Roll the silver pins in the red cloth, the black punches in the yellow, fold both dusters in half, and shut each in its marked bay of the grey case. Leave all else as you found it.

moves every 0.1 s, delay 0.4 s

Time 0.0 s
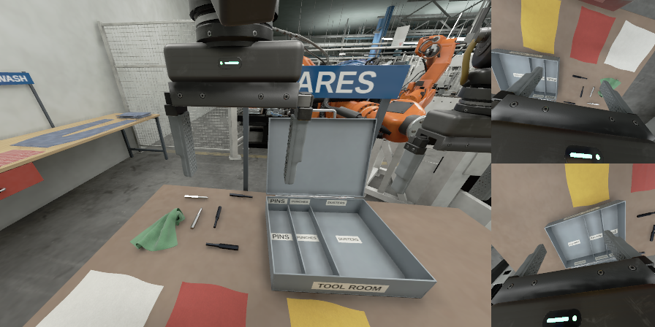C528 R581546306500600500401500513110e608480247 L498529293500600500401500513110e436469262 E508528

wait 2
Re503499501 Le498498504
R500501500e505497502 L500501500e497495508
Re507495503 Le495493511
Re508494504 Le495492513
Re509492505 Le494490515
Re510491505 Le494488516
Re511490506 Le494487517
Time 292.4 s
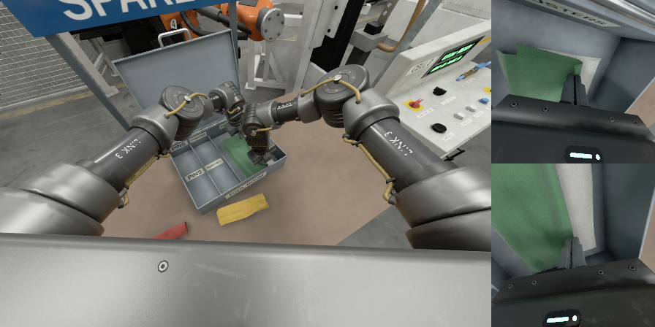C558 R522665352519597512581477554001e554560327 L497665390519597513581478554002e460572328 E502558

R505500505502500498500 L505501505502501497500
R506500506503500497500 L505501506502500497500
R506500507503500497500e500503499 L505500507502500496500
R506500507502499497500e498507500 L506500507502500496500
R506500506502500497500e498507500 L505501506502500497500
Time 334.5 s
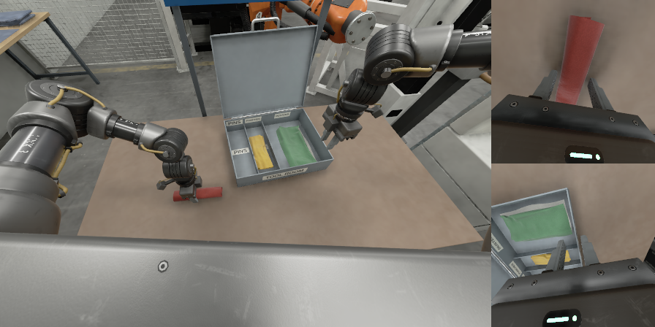C558 R572618341499600500525500403030e619525308 L448669315500600500489500599058e398566324 E502558

L500500500500500500494
hold
L500500500500500500494
hold
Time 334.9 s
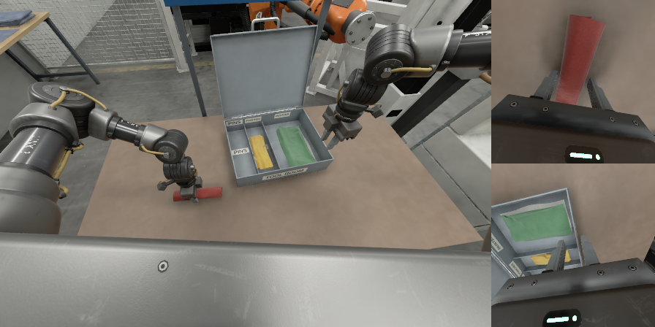C558 R572618341499600500525500403030e619525308 L448670315500600500489500599058e398566324 E502558

L500500500500500500495
hold
hold
hold
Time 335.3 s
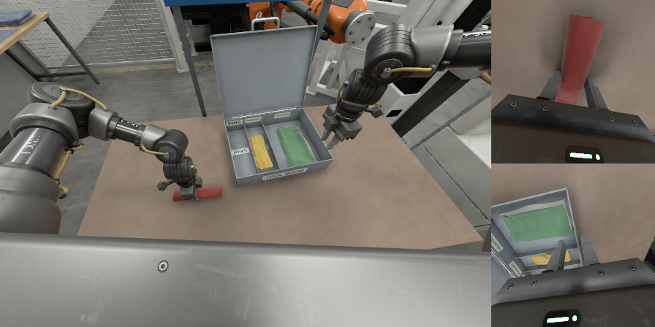C558 R572618341499600500525500403030e619525308 L448670315500600500489500599046e398567324 E502558

L500500500500500500495
hold
L500500499500500500496
hold
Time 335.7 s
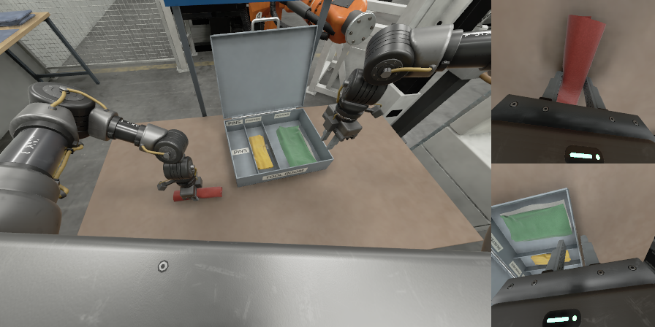C558 R572618341499600500525500403030e619525308 L448670315500600500489500599041e398567324 E502558

hold
L500500500500500500493
hold
L500500500500500500490
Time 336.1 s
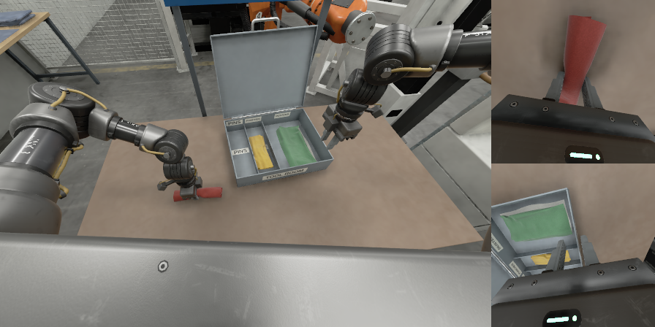C558 R572618341499600500525500403030e619525308 L448670315500600500489500599034e398567324 E502558

L500500500500500500490
L500500500500500500490e502498501
Le502498501
hold
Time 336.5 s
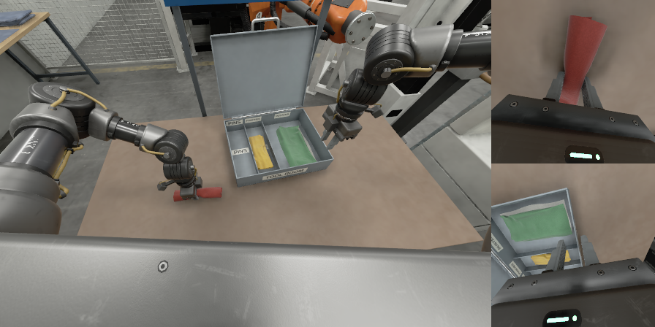C558 R572618341499600500525500403030e619525308 L448670315500600500489500599033e398567324 E502558

hold
L500499500
L500498500
L500497500
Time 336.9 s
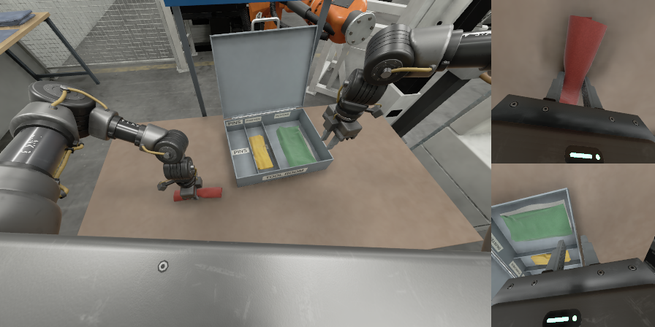C558 R572618341499600500525501403030e618525308 L448670315500600500489500599033e398566324 E502558

L500497500
L500496500
L500494500
L500493500
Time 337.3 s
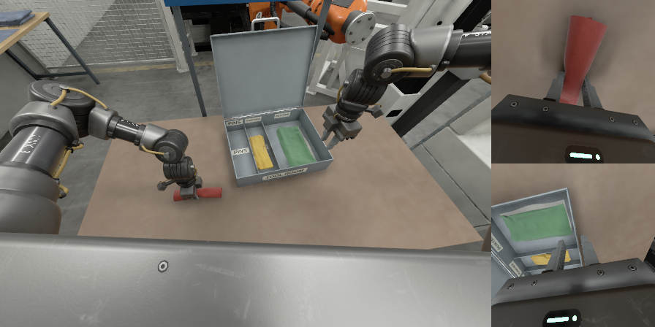C558 R572618341499600500525500403030e619525308 L448669315500600500489500599033e398566324 E502558

L500492500
L500490499
L500488500
L500487500
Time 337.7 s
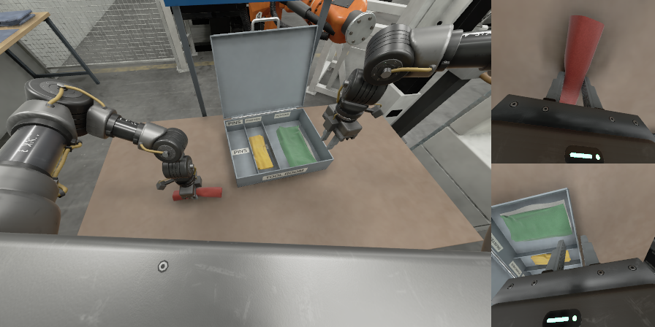C558 R572618341499600500525500403030e619525308 L448667315500600500489500599033e398564324 E502558

L500486499
L500484499
L500482500
L500480500e500482501
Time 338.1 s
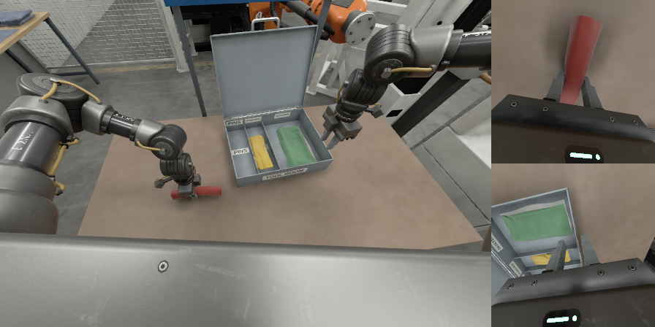C558 R572618341499600500525500403030e619525308 L449663315500600500489500599033e398561325 E502558

L500478500e499480501
L500477500e499480501
L500478500e499483500
L501485500e500488500
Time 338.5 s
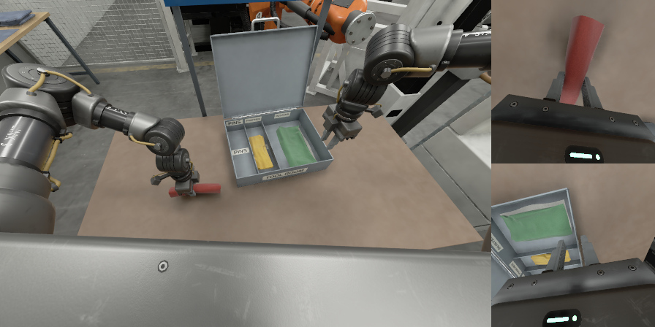C558 R572618341499600500525500403030e619525308 L448656315500600500489500599033e397556325 E502558

L500494500e500495500
Le500500500
hold
hold
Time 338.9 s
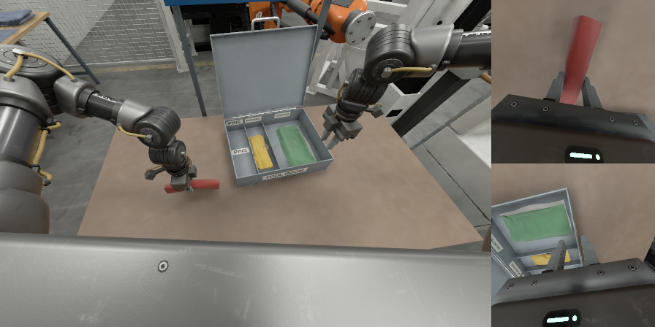C558 R572618341499600500525501403030e619525308 L449648315500600500489500599033e397548325 E502558

hold
hold
hold
hold
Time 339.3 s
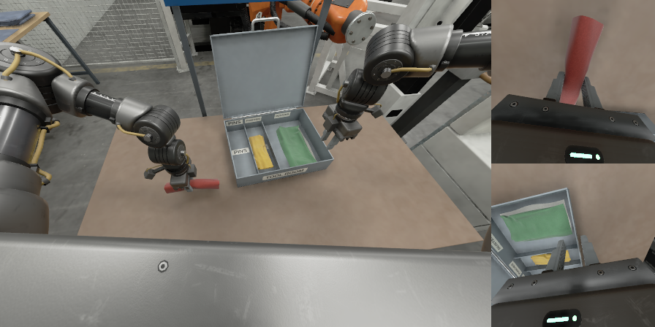C558 R572618341499600500525500403030e619525308 L448648315500600500489500599033e397548325 E502558

hold
hold
hold
hold
